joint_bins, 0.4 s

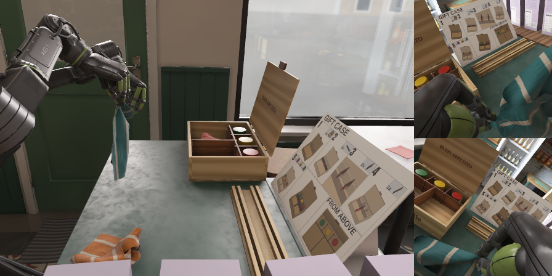R joints 109 25 -68 109 71 -96 79, 456 -11 1114, 16 17 -97, 98 7 17, 0, tips 11 42 123, 17 50 125, 6 45 63, -10 43 56, -22 42 51. L joints 95 60 -69 117 90 -66 53, 457 142 1039, -4 -42 -91, -97 25 -8, 0, tips 12 -43 125, 24 -47 124, 7 -54 127, -10 -43 56, -22 -42 51. Torso joints 311. Base. Camera 614 -832 1347, 9 92 -38, 100 -8 4

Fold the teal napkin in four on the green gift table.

135 118 126 117 129 121 123 1 128 128 128 128 128 128 128 128 128 128 128 128 128 128 128 105 131 126 132 124 158 151 0 128 128 128 128 128 128 128 128 128 128 128 128 128 128 128 128 128 128 128
